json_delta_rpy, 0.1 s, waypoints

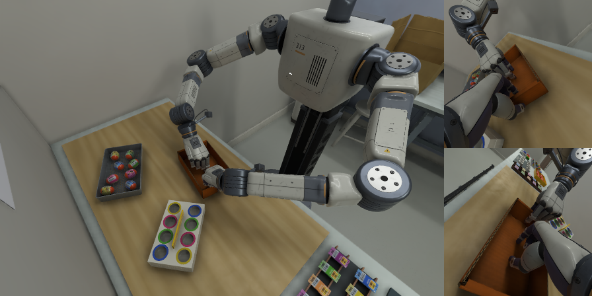R 516 -96 27, 1 5 -100, 9 99 5, 20, tips 16 23 124, 15 71 125, 6 44 74, -10 41 66, -22 39 60. L 528 25 35, 0 -10 -100, 9 99 -9, 5, tips 16 -35 124, 16 -64 124, 6 -46 62, -11 -43 56, -22 -42 51. Base. Camera 789 381 688, -43 -55 -71, -80 60 2

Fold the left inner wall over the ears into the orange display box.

{"right": {"position": {"x": 0.3, "y": -1.8, "z": -8.8}, "rotation": {"roll": -0.4, "pitch": 0.4, "yaw": -0.3}, "grip": 0.26, "thumb": {"thumb_x": -1.9, "thumb_y": -5.0, "thumb_z": 0.8}, "index": {"index_x": 0.1, "index_y": -1.0, "index_z": -0.3}, "middle": {"middle_x": -0.4, "middle_y": -0.3, "middle_z": -0.6}, "ring": {"ring_x": -0.1, "ring_y": 0.0, "ring_z": -1.5}, "little": {"little_x": 0.3, "little_y": 0.0, "little_z": 0.1}}, "left": {"position": {"x": 0.9, "y": 2.8, "z": 2.1}, "rotation": {"roll": -2.4, "pitch": 0.7, "yaw": 0.1}, "grip": 0.00, "thumb": {"thumb_x": 4.3, "thumb_y": -36.0, "thumb_z": -18.4}, "index": {"index_x": 5.5, "index_y": 32.8, "index_z": -15.6}, "middle": {"middle_x": 1.0, "middle_y": 1.3, "middle_z": 1.6}, "ring": {"ring_x": 0.7, "ring_y": -0.4, "ring_z": 0.5}, "little": {"little_x": 0.2, "little_y": 0.6, "little_z": 1.7}}, "base": {"forward": 0.0, "left": 0.5, "turn_left": 0.0}}
